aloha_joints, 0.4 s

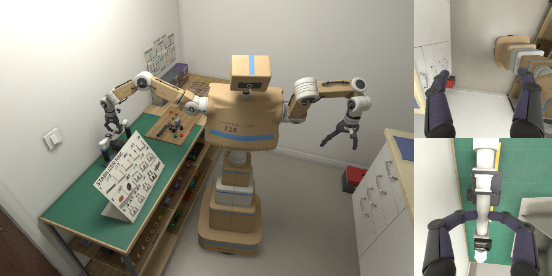R joints 7 121 -81 68 -22 47 1, 38 -791 174, -1 -8 -100, 24 97 -8, 15, tips 0 -16 129, 0 15 129. L joints 143 -13 81 114 84 55 -109, 222 457 383, 0 0 -100, 0 -100 0, 126, tips 0 75 146, 0 -74 147. Torso joints 525. Base. Camera 1164 -63 1164, -76 -9 -65, -13 99 1
[2.497, -0.233, 1.408, 1.998, 1.462, 0.953, -1.899, 1.00, 0.000, 0.075, 0.146, 0.000, -0.074, 0.147, 0.125, 2.107, -1.415, 1.179, -0.387, 0.826, 0.012, 0.12, 0.000, -0.016, 0.129, 0.000, 0.015, 0.129, 0.525, 0.000, 0.000, 0.000]

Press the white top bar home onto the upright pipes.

[2.500, -0.236, 1.408, 1.996, 1.465, 0.957, -1.894, 1.00, 0.000, 0.075, 0.146, 0.000, -0.074, 0.147, 0.129, 2.080, -1.420, 1.174, -0.383, 0.810, 0.013, 0.00, 0.000, 0.003, 0.117, 0.000, -0.014, 0.109, 0.524, 0.000, 0.000, 0.000]
